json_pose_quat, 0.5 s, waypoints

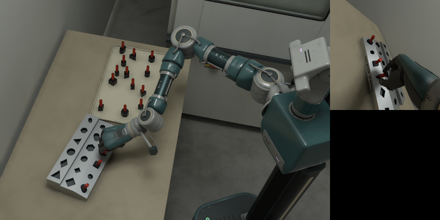R 595 -256 865, 29 -26 -92, 95 16 26, 10, tips 15 29 125, 15 64 126, 7 44 68, -10 41 61, -21 40 55. Base. Camera 802 566 2213, -28 -55 -79, -94 34 10
{"arm": {"position": [0.595, -0.256, 0.865], "rotation": [0.200, 0.650, 0.733, -0.002], "gripper": 0.010, "thumb": [0.015, 0.029, 0.125], "index": [0.015, 0.064, 0.126], "middle": [0.007, 0.044, 0.068], "ring": [-0.010, 0.041, 0.061], "little": [-0.021, 0.040, 0.055]}, "base": [0.000, 0.000, 0.000]}

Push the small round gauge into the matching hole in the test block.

{"arm": {"position": [0.569, -0.257, 0.904], "gripper": 0.012, "thumb": [0.015, 0.028, 0.125], "index": [0.015, 0.065, 0.125], "middle": [0.007, 0.044, 0.072], "ring": [-0.009, 0.040, 0.066], "little": [-0.021, 0.039, 0.058]}}
